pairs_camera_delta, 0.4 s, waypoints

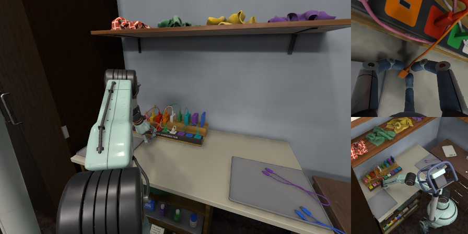R -158 142 1017, 37 74 56, 81 4 -58, 18, tips 0 -20 133, 11 6 133, -17 10 132. Base. Camera 551, 0 -92 -40

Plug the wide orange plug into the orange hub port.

grip=-5 thumb thumb_x=+0 thumb_y=+0 thumb_z=+0 index index_x=-8 index_y=-4 index_z=+0 middle middle_x=+0 middle_y=+0 middle_z=+0 | base forward=+0 left=+0 turn_left=+0.0
